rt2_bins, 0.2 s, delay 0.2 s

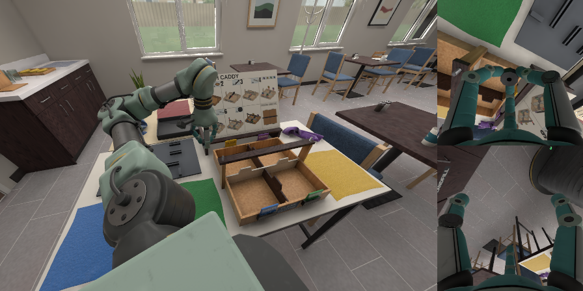R 335 -406 241, 0 0 -100, 0 100 0, 142, tips 0 -82 147, 71 41 147, -71 41 147. L 262 479 183, -1 0 -100, -65 76 1, 24, tips 0 20 145, 18 -11 145, -17 -10 145. Base. Head 58 40. Camera 68 73 542, 40 65 -64, 85 -53 0

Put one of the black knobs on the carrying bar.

0 128 128 128 128 128 128 0 128 128 128 128 128 128 128 128 128 132 119 135 127 127 138 238 128 128 128 128 128 128 128 128 128 128 128 128 128 128
